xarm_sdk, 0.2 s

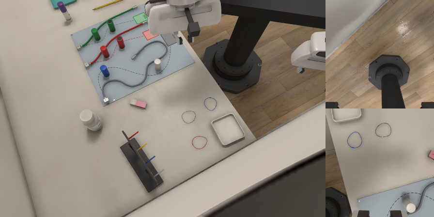R 590 -325 219, 40 18 -90, 42 -91 0, 20. L 563 100 132, 0 0 -100, 0 -100 0, 80. Camera 1010 -285 743, -34 -10 -93, -22 98 -3
right.set_servo_cartesian([590.0, -325.2, 219.0, 179.7, -26.3, 24.7])
right.set_gripper_position(210)
left.set_servo_cartesian([563.5, 100.1, 131.6, -180.0, 0.0, 0.0])
left.set_gripper_position(850)

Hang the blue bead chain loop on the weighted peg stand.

right.set_servo_cartesian([601.2, -305.0, 197.3, 179.2, -22.7, 27.9])
left.set_servo_cartesian([563.7, 100.0, 131.4, -180.0, 0.0, 0.0])
